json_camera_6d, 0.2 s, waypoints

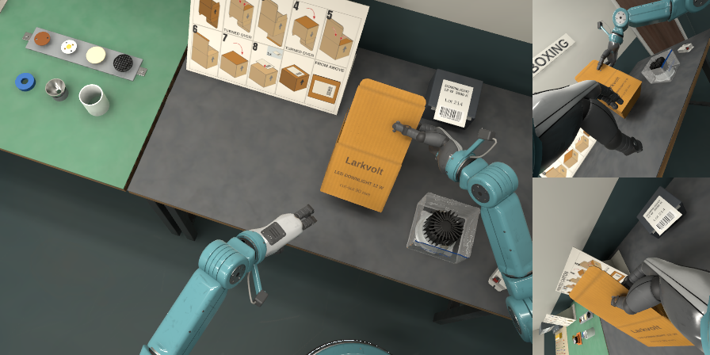R 278 -108 1121, -92 -38 14, 27 -34 90, 0, tips 15 38 124, 21 48 125, 2 49 125. L 57 117 1129, 24 12 96, -73 67 10, 78, tips 15 0 124, 21 -93 125, 4 -93 125. Base. Camera 2102, 0 -32 -95
{"right": {"position": [0.278, -0.108, 1.121], "rotation": [0.293, -0.863, -0.411, 0.275, -0.336, 0.901], "gripper": 0.000, "thumb": [0.015, 0.038, 0.124], "index": [0.021, 0.048, 0.125], "middle": [0.002, 0.049, 0.125]}, "left": {"position": [0.057, 0.117, 1.129], "rotation": [0.638, 0.729, -0.249, -0.732, 0.674, 0.099], "gripper": 0.078, "thumb": [0.015, 0.000, 0.124], "index": [0.021, -0.093, 0.125], "middle": [0.004, -0.093, 0.125]}, "base": [0.000, 0.000, 0.000]}

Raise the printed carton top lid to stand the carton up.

{"right": {"position": [0.263, -0.086, 1.108], "rotation": [0.198, -0.723, -0.662, 0.343, -0.581, 0.738], "gripper": 0.000, "thumb": [0.018, 0.067, 0.110], "index": [0.018, 0.029, 0.115], "middle": [0.005, 0.039, 0.119]}, "left": {"position": [0.057, 0.118, 1.129], "rotation": [0.638, 0.729, -0.248, -0.732, 0.674, 0.099], "gripper": 0.078, "thumb": [0.015, 0.000, 0.124], "index": [0.021, -0.093, 0.125], "middle": [0.004, -0.093, 0.125]}, "base": [0.000, 0.000, 0.000]}
